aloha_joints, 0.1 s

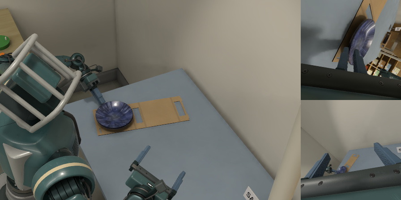R joints 13 50 60 134 -71 84 24, 314 -329 1248, 78 61 -8, 54 -75 -38, 110. L joints -22 70 7 96 -57 66 -1, 371 367 843, 24 -75 -62, 14 -60 79, 13. Torso joints 373. Base. Camera -81 -1038 2289, 32 64 -70, 90 -43 1
[-0.377, 1.220, 0.124, 1.673, -0.990, 1.152, -0.009, 0.12, 0.230, 0.871, 1.049, 2.340, -1.246, 1.466, 0.413, 1.00, 0.373, 0.000, 0.000, 0.000]

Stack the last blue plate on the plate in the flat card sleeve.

[-0.419, 1.230, 0.180, 1.657, -0.972, 1.181, -0.025, 0.12, 0.230, 0.871, 1.049, 2.340, -1.246, 1.465, 0.413, 1.00, 0.373, 0.000, 0.000, 0.000]
